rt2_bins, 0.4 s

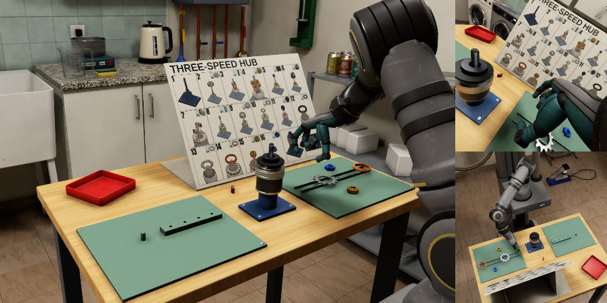R 499 -177 85, -4 28 -96, 100 1 -4, 34, tips 13 7 94, 13 72 94, 5 36 61. Base. Camera -108 461 422, 76 -54 -36, -57 -82 3

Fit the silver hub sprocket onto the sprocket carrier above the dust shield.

0 134 78 96 128 128 128 147 128 128 128 128 128 128 128 128 128 128 128 128
